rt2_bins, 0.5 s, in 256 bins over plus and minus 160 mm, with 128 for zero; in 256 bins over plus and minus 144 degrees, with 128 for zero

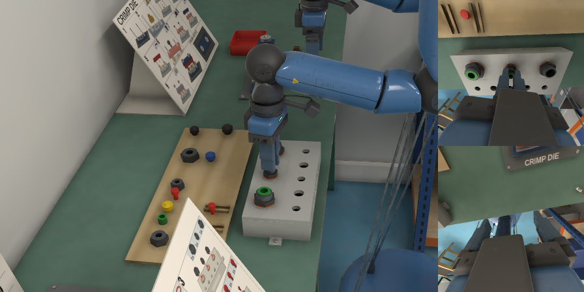R 315 -159 130, 0 0 -100, 0 -100 0, 94. L 371 227 78, 0 0 -100, -21 -98 0, 13. Base. Camera 182 1307 857, 22 -80 -55, -97 -21 -8

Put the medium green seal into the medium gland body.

0 128 128 128 128 128 128 0 128 128 130 128 128 128 182 128 128 128
